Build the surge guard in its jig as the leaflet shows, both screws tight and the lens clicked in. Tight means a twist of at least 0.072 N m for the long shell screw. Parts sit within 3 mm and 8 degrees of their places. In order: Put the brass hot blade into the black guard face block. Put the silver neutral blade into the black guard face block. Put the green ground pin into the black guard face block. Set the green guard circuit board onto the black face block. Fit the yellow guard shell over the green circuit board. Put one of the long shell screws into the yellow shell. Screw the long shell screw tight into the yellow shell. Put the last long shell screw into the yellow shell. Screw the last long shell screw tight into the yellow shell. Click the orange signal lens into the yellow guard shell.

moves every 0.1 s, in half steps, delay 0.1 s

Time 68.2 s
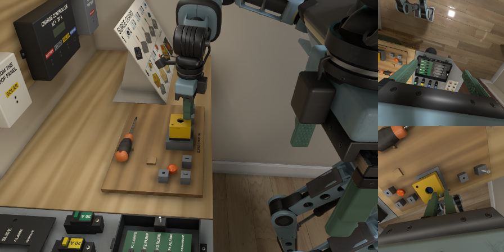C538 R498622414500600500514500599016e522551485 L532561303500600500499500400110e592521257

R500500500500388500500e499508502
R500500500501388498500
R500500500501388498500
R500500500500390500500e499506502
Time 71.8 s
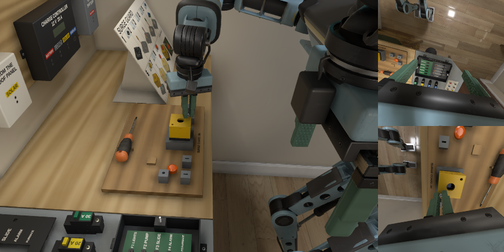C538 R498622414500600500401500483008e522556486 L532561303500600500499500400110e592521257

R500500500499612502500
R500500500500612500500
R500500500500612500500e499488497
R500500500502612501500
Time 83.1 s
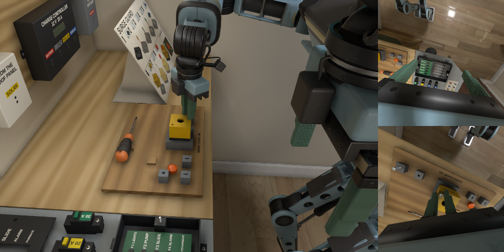C538 R498622414499600500555501416016e522559487 L532561303500600500499500400110e592521257

R500500500500612500500e501488498
R500500500499616502500
R500500500499616502500
R500500500500616500500
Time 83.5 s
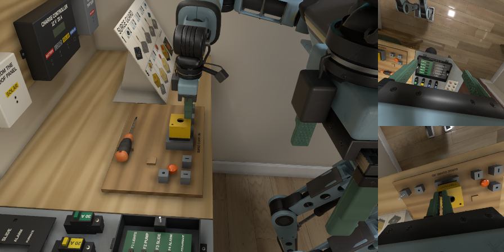C538 R498622414499600500481500402008e522557487 L532561303500600500499500400110e592521257

R500500500500618500500e500494500
R500498500499616502500
R500498500499616502500e501490498
R500498500499618502500
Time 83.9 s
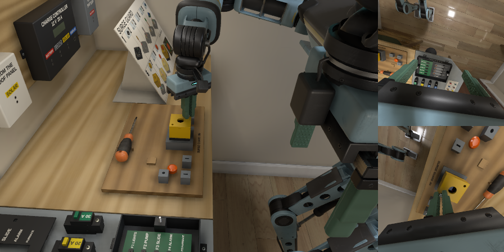C538 R498622414500600500412500453008e522557487 L532561303500600500499500400110e592522257

R500500500500618500500e501488498
R500500500500616500500
R500498500499616502500
R500500500499616502500e500490500
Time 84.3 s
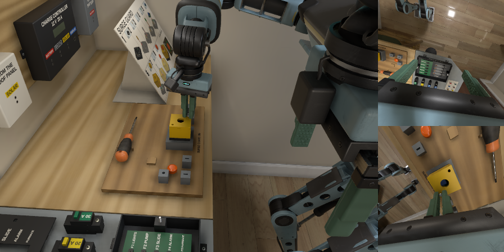C538 R498622414500600500408500540008e522554486 L532561303500600500499500400110e592521257

R500500500500616500500
R500498500500618500500
R500498500500618500500e502486496
R500498500500616500500
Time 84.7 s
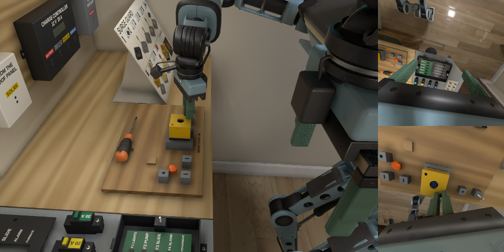C538 R498622414500600500473500596008e522553486 L532561303500600500499500400110e592521257

R500498500502618501500
R500500500502618501500e502484496
R500500500499616502500
R500500500499616502500
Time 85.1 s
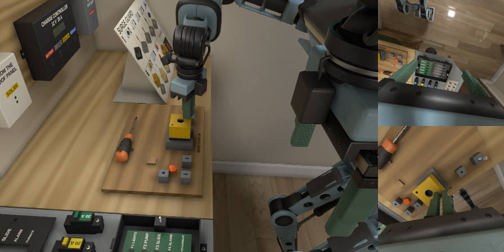C538 R498622414500600500558500581008e523550485 L532561303500600500499500400110e592521257

R499498502500618500500
R499498502500612500500e502482495
R500500500500572500500
R500500500502526501500
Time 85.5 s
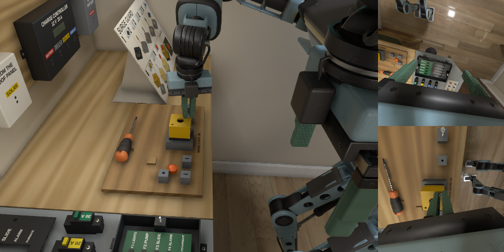C538 R498622414500600500600500507008e523547484 L532561303500600500499500400110e592521257

hold
hold
R499498502500452500510
R499498502500404500508
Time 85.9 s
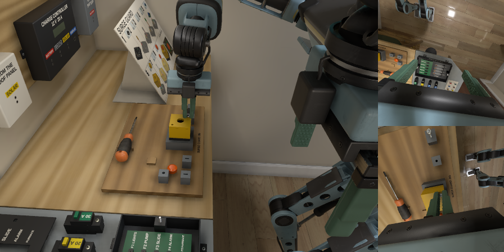C538 R498622414500600500600500496008e523546484 L532561303500600500499500400110e592521257

R502500501500388500500
R501502498501386498500e498512504
R500500500501384498500
R500500500500386500500
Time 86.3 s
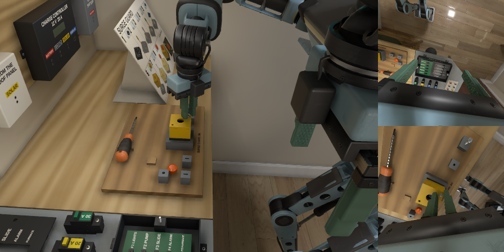C538 R498622414500600500573500568016e523549485 L532561303500600500499500400110e592521257

R500500500500386500500e499508502
R500500500500392500500
R500498500500434500500
R500500500500478500500
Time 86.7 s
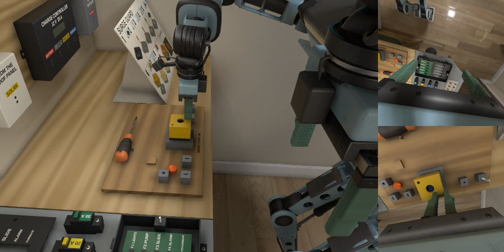C538 R498622414499600500496500600016e522552486 L532561303500600500499500400110e592522257

hold
hold
R500500500500548500484
R500500500500594500500e502486496
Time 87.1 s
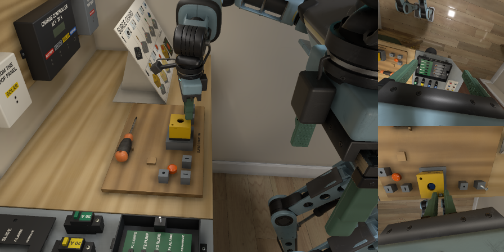C538 R498622414499600500486500599016e522552486 L532561303500600500499500400110e592521257

R500500500500608500500
R500500500500610500500
R500500500499612502500
R500500500499612502500e502486496
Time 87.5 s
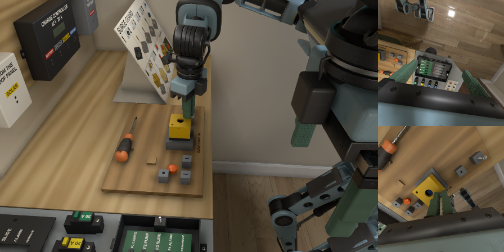C538 R498622414500600500559500581007e523550485 L532561303500600500499500400110e592522257

R499500502500610500500
R500500500500604500500
R500500500500564500500
R500500500500522500500
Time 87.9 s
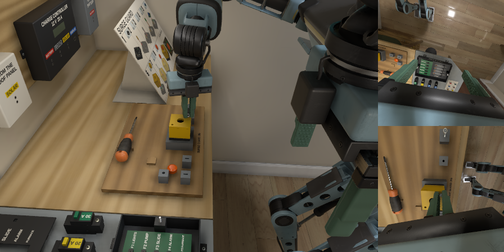C538 R498622414499600500599501512007e523548484 L532561303500600500499500400110e592521257

hold
hold
R500500500500502500513
hold
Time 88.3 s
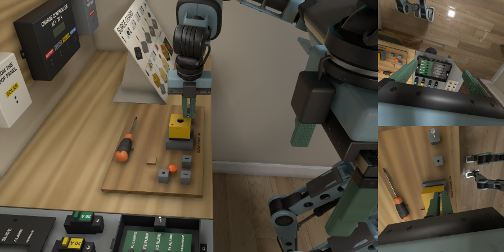C538 R498622414499600500600501502007e523547484 L532561303500600500499500400110e592521257

R500500500500500500500
hold
R500496500
R500480500
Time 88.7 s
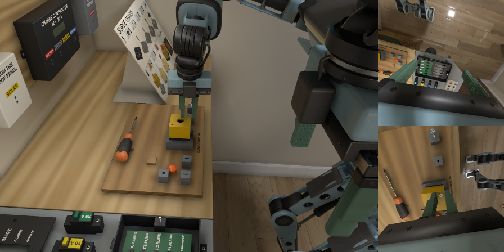C538 R498622414499600500600501502020e523547484 L532561303500600500499500400110e592521257

R501464503500496500500
R501464518500480500500e514480517
R502472534500458500500e519486531
R505482548500440500500
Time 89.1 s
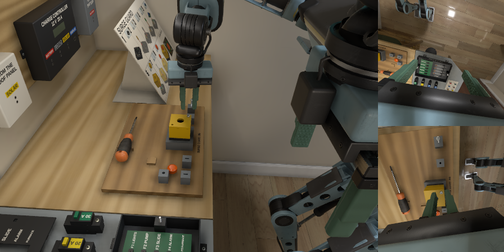C538 R498615417499600500599501513020e525544486 L532561303500600500499500400110e592521257

R505490553500428500500
R506500555501424498500
R506504555501422498500
R504506554500422500500
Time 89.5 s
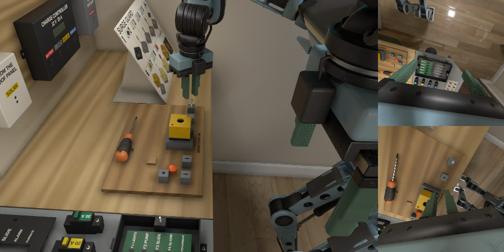C538 R499613429500600500578500562020e530546497 L532561303500600500499500400110e592521257

R505508553500422500500e528514541
R507512553500422500500e530512540
R504516554500426500500e532514541
R504524546500442500500
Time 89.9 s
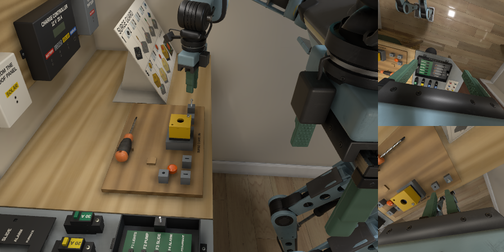C538 R500616441499600500530501595020e536549507 L532561303500600500499500400110e592521257

R504530530501462498500
R502528516502482501500
R500522504500494500500
R500514500
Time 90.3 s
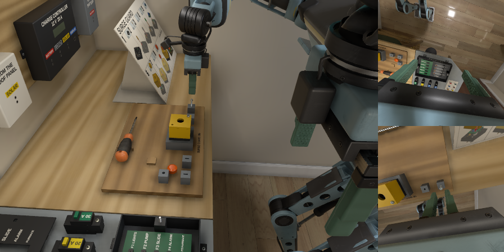C538 R501621446499600500506500600020e540553512 L532561303500600500499500400110e592521257

R500508500
hold
hold
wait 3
R498516499501500503500
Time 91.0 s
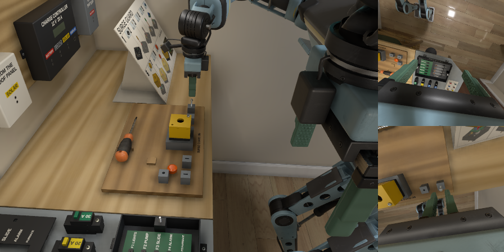C538 R501623446500600500505500600020e540554512 L532561303500600500499500400110e592521257

R498532499500500504500
R498536499
R500528500
R502516501
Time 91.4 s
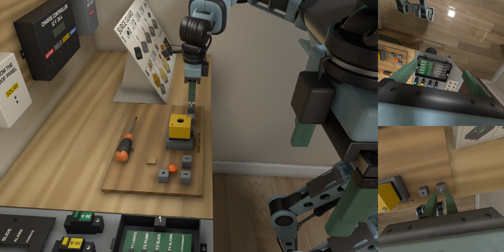C538 R500628446498600500506500600020e539557511 L532561303500600500499500400110e592521257

R500504500
hold
hold
R500500500500500500480
hold
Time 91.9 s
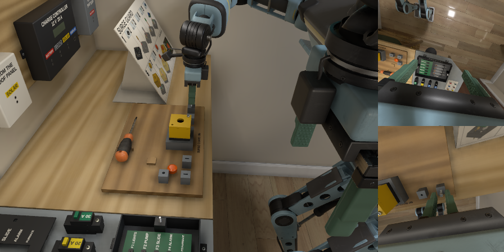C538 R500630446498600500506500600020e539558511 L532561303500600500499500400110e592521257

hold
hold
R500494500
R500482500
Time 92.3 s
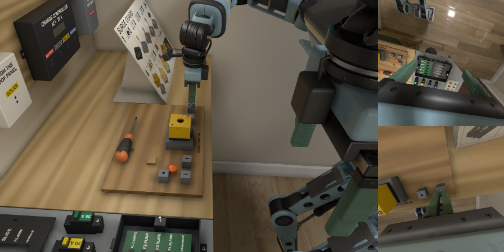C538 R500630446498600500506500600008e539558511 L532561303500600500499500400110e592521257

R500470500
R500458500
R498448495500492500500e503472497
R494438484500476500500
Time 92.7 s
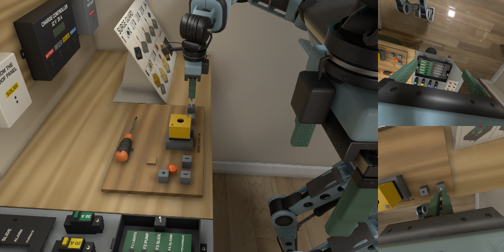C538 R500624446498600500506500600008e540556512 L532561303500600500499500400110e592521257

R490440474503452499500
R488450464503428499500
R486462458500412500500
R486470458500408500500e475488467
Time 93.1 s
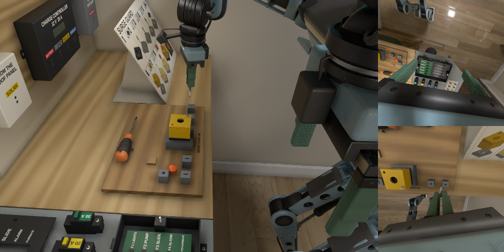C538 R499611441498600500470499596008e537550508 L532561303500600500499500400110e592521257

R486478458502408501500e474488464
R486480458502408501500e474494464
R488486459502408501500e476496465
R487488461500408500500
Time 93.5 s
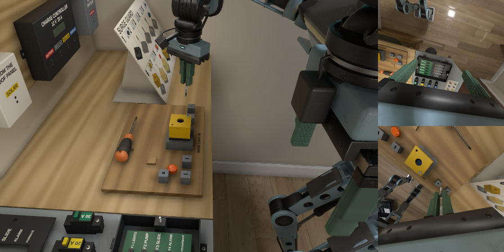C538 R496606432498600500416498554008e532548500 L532561303500600500499500400110e592521257

R487488461500408500500
R487490461502408501500
R486492458502408501500
R488494459502408501500e481502465
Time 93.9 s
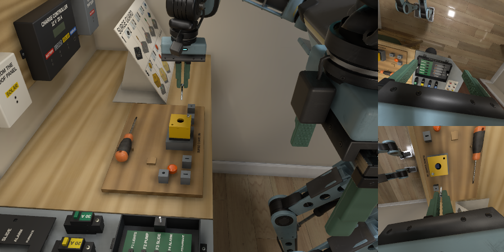C538 R493603423498600499401498486008e527549493 L532561303500600500499500400110e592521257

R488498459502408501500e482500463
R488498459502408501500e482506463
R486502458501408498500e481512460
R486504458501408498500e480510456
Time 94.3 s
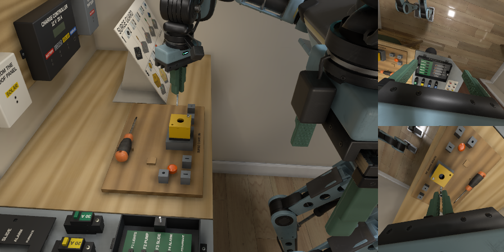C538 R490602414498600500434498425008e522550484 L532561303500600500499500400110e592521257

R488510464502418501500
R490518469501438503500
R494522480500462500500
R498522490
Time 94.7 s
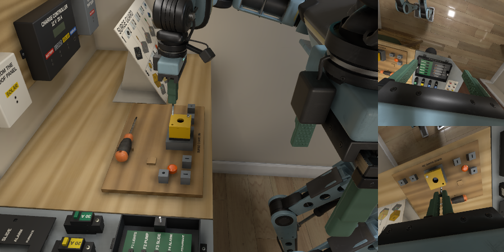C538 R487605406498600500488499401008e519552477 L532561303500600500499500400110e592521257

R501518498
R499512502500500500500
R499506502
hold
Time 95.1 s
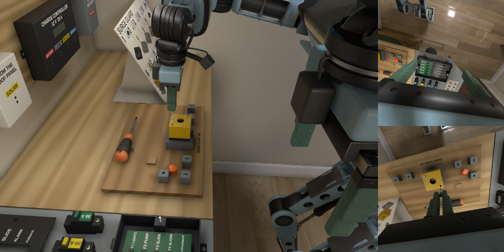C538 R487608404499600500495499400008e518555475 L532561303500600500499500400110e592521257

hold
hold
R500500500
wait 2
R500502500
R503506499502500501500
R503508499
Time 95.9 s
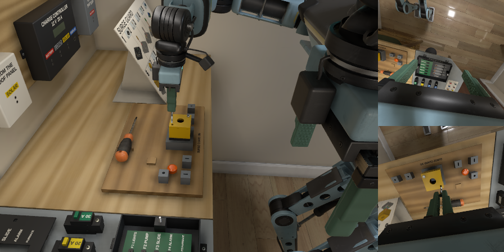C538 R487609404498600500494500400008e518555476 L532561303500600500499500400110e592521257

R502506501
R500508500
R500510500
R500510500
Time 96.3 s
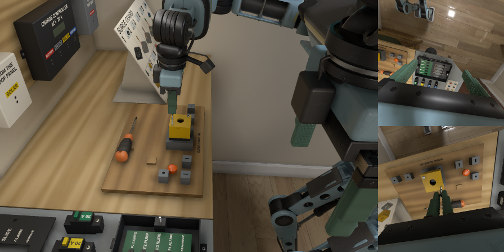C538 R487611404498600500494500400008e518556475 L532561303500600500499500400110e592521257

R500510500
R500510500
R500510500
R500510500
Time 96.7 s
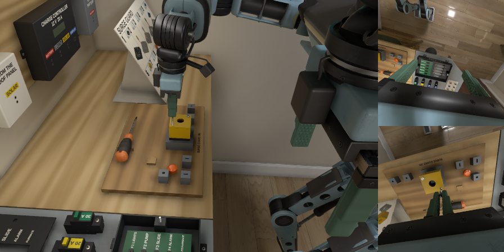C538 R487613404498600500494500400008e518557475 L532561303500600500499500400110e592521257

R500510500
R500510500
R500510500
R500510500
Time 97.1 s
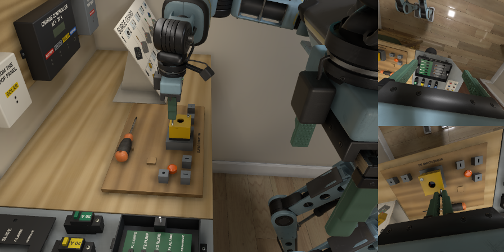C538 R487615404498600500494500400008e518558475 L532561303500600500499500400110e592521257

R500510500
R500512500
R499512502
R499510502
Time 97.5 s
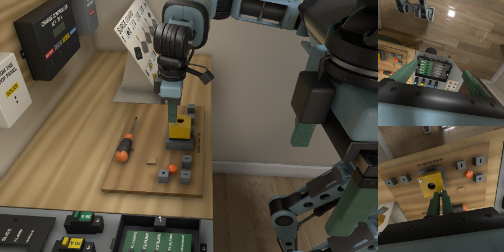C538 R487618404498600500494500400008e518559475 L532561303500600500499500400110e592521257

R500510500
R500510500
R500510500
R500510500
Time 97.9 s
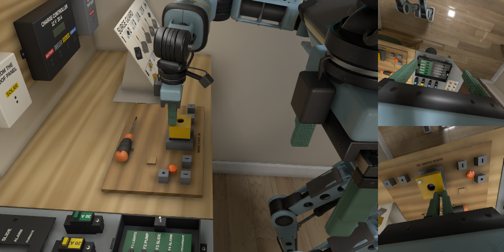C538 R487620404498600500494500400008e517561475 L532561303500600500499500400110e592521257

R500512500
R500508500
hold
R500502500
